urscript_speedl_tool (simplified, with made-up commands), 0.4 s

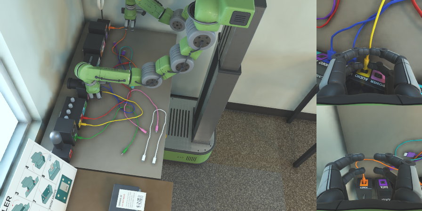R -74 1262 1428, -1 100 0, -11 0 -99, 18, tips 19 -17 131, 18 17 130, -18 17 131, -18 -18 130. L -223 1315 962, 12 96 25, 6 24 -97, 0, tips 19 6 131, 18 -6 130, -18 -18 129, -18 2 130. Base. Camera 1337, 6 82 56, 100 -8 0

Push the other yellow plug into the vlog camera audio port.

right: speedl(in_tool([0.000, 0.000, 0.000, 0.00, 0.00, 0.00]), a=5)
right: rq_move(218)
right: set_thumb([0.000, 0.000, 0.000])
right: set_index([0.000, 0.000, 0.000])
right: set_middle([0.000, 0.000, 0.000])
right: set_ring([0.000, 0.000, 0.000])
left: speedl(in_tool([0.000, 0.003, 0.012, -0.01, -0.25, 0.12]), a=5)
left: rq_move(255)
left: set_thumb([0.000, 0.000, 0.000])
left: set_index([0.000, 0.000, 0.000])
left: set_middle([0.000, 0.000, 0.000])
left: set_ring([0.000, 0.000, 0.000])
set_base([0.001, 0.000, -0.002])
